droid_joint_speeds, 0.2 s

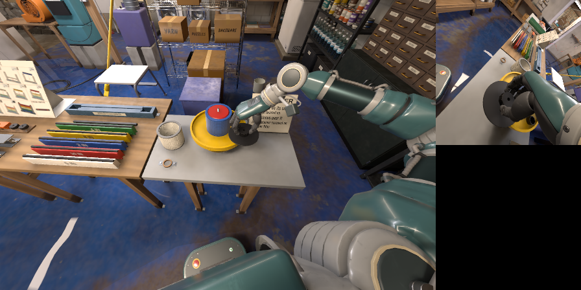R joints 99 79 -98 114 115 -61 -41, 441 -232 205, 0 -1 -100, 34 94 -1, 32, tips 15 24 124, 21 70 125, 4 71 126, -12 66 122, -28 67 109. Torso joints 648. Base. Camera 123 -28 602, 58 -18 -80, -31 -95 0

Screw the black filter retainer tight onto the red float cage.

[0.21, -0.73, 0.10, -0.74, 0.21, -0.22, 0.08, 0.82, 0.000, 0.000, 0.000, 0.000, 0.000, 0.000, 0.000, 0.000, 0.000, 0.000, 0.000, 0.000, 0.000, 0.000, 0.000, 0.001, 0.000, 0.000, 0.00]
